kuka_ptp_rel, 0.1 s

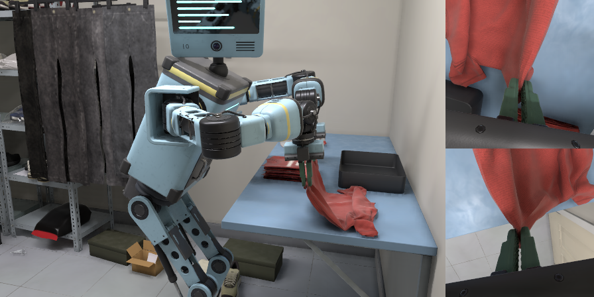R joints 116 55 -85 119 85 -91 -27, 465 -243 963, 13 0 -99, 99 2 13, 6. L joints 127 17 -96 106 91 -84 0, 453 15 967, 13 0 -99, -99 -2 -13, 7. Torso joints 411. Base. Camera 567 -1427 1361, -29 93 -25, 96 29 0

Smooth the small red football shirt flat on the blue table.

R: PTP_REL {A1 1.29, A2 -0.69, A3 0.52, A4 -0.78, A5 0.15, A6 -0.59, A7 0.06}
R: GRIP(7.2)
L: PTP_REL {A1 1.24, A2 0.24, A3 0.45, A4 -0.94, A5 -0.06, A6 -0.65, A7 -1.36}
L: GRIP(7.6)
